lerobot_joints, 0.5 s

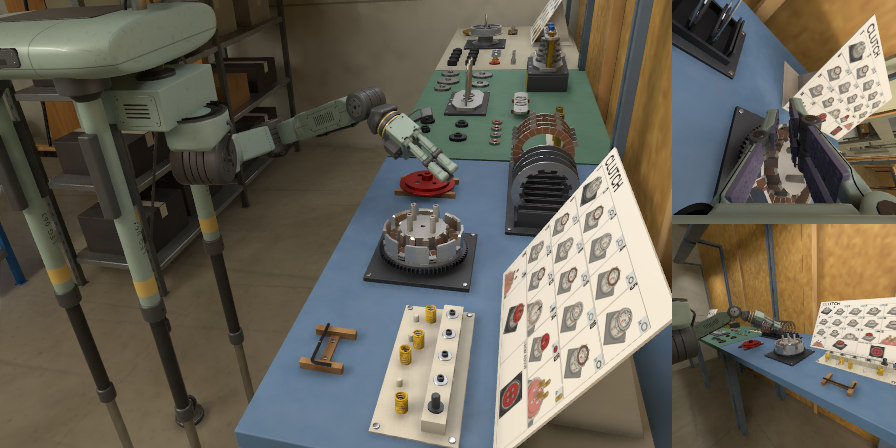R joints -97 75 73 129 90 49 -55, 715 108 143, 77 -46 -44, 4 -65 76, 11. Torso joints 618. Base. Camera 834 -919 605, -29 82 -49, 95 29 -8
{"j1.pos": -96.9, "j2.pos": 74.8, "j3.pos": 72.8, "j4.pos": 128.7, "j5.pos": 89.9, "j6.pos": 48.7, "j7.pos": -55.3, "grip.pos": 9, "t1.pos": 618.4, "forward.pos": 0.0, "left.pos": 0.0, "turn_left.pos": 0.0}

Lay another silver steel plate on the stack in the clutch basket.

{"j1.pos": -83.5, "j2.pos": 92.5, "j3.pos": 74.3, "j4.pos": 114.9, "j5.pos": 100.4, "j6.pos": 56.4, "j7.pos": -45.9, "grip.pos": 9, "t1.pos": 618.4, "forward.pos": -0.1, "left.pos": 0.0, "turn_left.pos": 0.0}
